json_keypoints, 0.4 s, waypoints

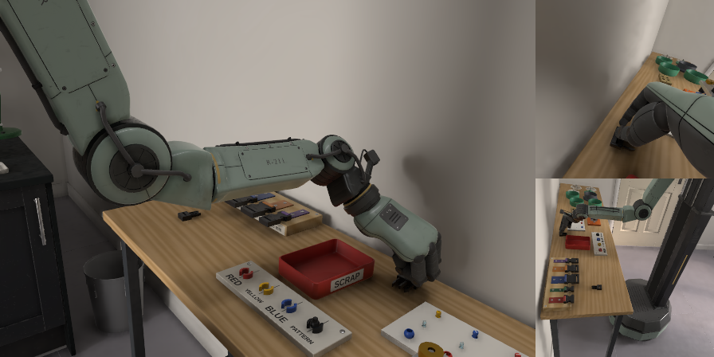R 666 -188 32, 41 -2 -91, 3 -100 4, 0, tips 21 45 149, 22 68 150, 7 53 89, -13 48 80. Camera 9 -523 437, 63 71 -33, 76 -65 3
{"arm": {"points": [617.0, -185.8, 141.0, 665.8, -178.2, 31.2, 666.5, -198.2, 31.9], "thumb": [20.8, 45.0, 148.9], "index": [21.8, 68.0, 150.2], "middle": [7.4, 52.9, 89.5], "ring": [-13.4, 48.4, 80.1]}}

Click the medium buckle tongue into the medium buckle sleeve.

{"arm": {"points": [596.9, -189.0, 139.0, 645.3, -181.4, 29.1, 646.0, -201.7, 29.8], "thumb": [18.0, 44.1, 149.0], "index": [21.7, 68.1, 150.2], "middle": [7.4, 52.9, 89.4], "ring": [-13.5, 48.4, 80.3]}}
